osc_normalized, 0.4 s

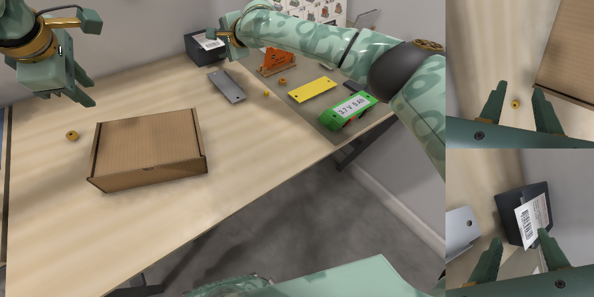R 807 -145 98, 78 25 -57, 54 17 82, 50. L 568 184 160, 35 1 -94, -94 -1 -35, 36. Base. Camera 205 -16 410, 55 -13 -82, -22 -98 0

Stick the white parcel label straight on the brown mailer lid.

[0.198, 0.060, -0.050, -0.001, -0.008, 0.023, 0.10, 0.000, 0.000, 0.000, 0.000, 0.000, 0.000, 0.35, 0.000, 0.000, 0.000]
